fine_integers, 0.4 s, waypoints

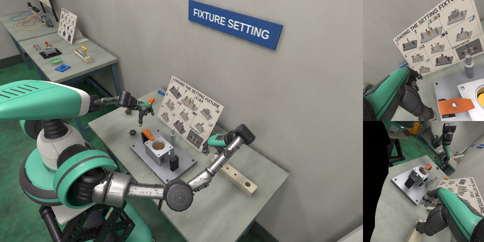R 518 -356 192, 0 0 -100, -19 98 0, 44, tips 15 17 124, 24 76 125, 7 77 125, -10 40 66, -21 39 59. L 452 67 176, 1 -4 -100, -97 -24 0, 62, tips 15 7 124, 15 -97 126, 6 -43 74, -10 -40 66, -21 -40 60. Base. Camera 8 -691 963, 50 53 -68, 73 -68 0
51848,-35571,19186,-2980,31243,41,4448,1500,1698,12440,2353,7632,12494,652,7660,12516,-976,4021,6565,-2150,3923,5937,45213,6713,17558,24577,-19178,565,6214,1497,679,12411,1515,-9719,12629,590,-4349,7438,-973,-4006,6625,-2135,-3952,5962,0,0,0

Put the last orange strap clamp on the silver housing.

51929,-35550,19235,-2832,31306,186,4457,1498,1778,12438,2351,7646,12588,648,7630,12526,-979,3983,6555,-2106,3919,5940,48676,11612,16218,26828,-15145,1755,3369,1502,-1491,12438,1525,-7833,12539,586,-4332,7462,-975,-4008,6626,-2097,-3955,5934,-9,15,8
